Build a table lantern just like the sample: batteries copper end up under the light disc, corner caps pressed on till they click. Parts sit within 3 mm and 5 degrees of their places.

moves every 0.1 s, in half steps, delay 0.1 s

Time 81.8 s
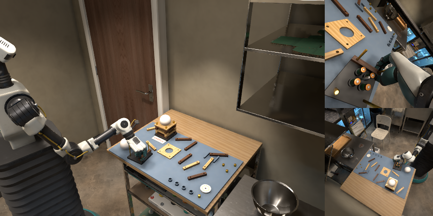C529 R456732524496600497582502443012t515534624i524561625m506561625r490543556l478542550e369700502

R498508499
R496506500503500497500
R496506500503500497500
R498502499503500497500
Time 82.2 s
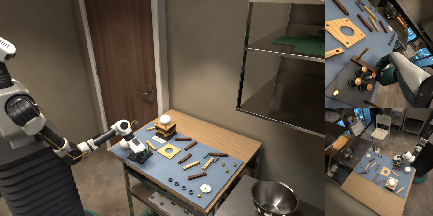C529 R456734524498600499582501443012t515534624i524561625m506560625r490543556l478542550e367701501

hold
hold
R497498501
hold
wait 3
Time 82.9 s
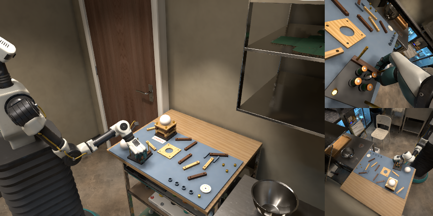C529 R456734524498600500582501443012t515534624i524560625m506560625r490543556l478542550e367701500

R497500501
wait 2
Rt500505499i500498500m500497499
R498498499t500499500i500499500m500499500
R498496499t500498500i500502500m500502500
R498492499t500496500i500505500m500504500
R496476500m500504500
R497454501i500502500
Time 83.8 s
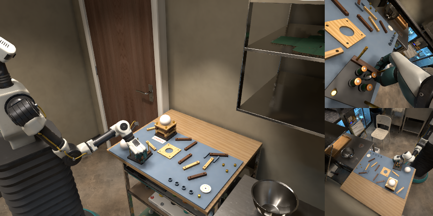C529 R456734524498600500582501443016t515531625i524562625m506562625r490543556l478542550e367701500

R497424501t500498500r500498503l500498504
R499400502l500499503
R500382500r500498507l501498506
R501384494500502500500t500498500i500502500m500502500r500500504l501499503
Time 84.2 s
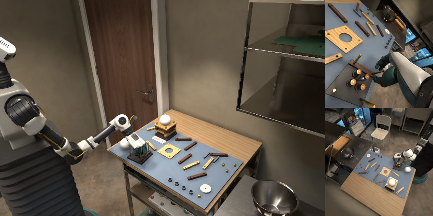C529 R456722524499600500583501444021t515528625i524565625m506565625r490542558l478540553e370700502

R507420464500512500500r500499503l500500502
R517464431499522502500r500500502l500500502
R523506408499530502500
R524526406500530500500r500500502
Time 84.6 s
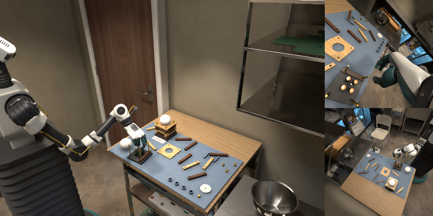C529 R458706518498600500578501438025t514527625i524566625m506567625r490540563l478540557e377697501

R519530423498524499500r500500502l500500502
R512522448498518499500
R504508476
hold
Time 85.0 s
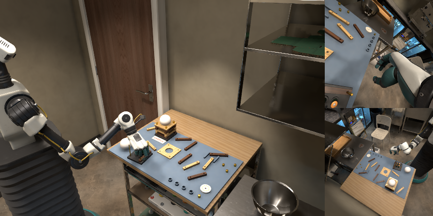C529 R462712502498600500567501426025t514527625i524567625m506567625r490541565l478539559e382697488

Rl501500500
hold
hold
B501498504
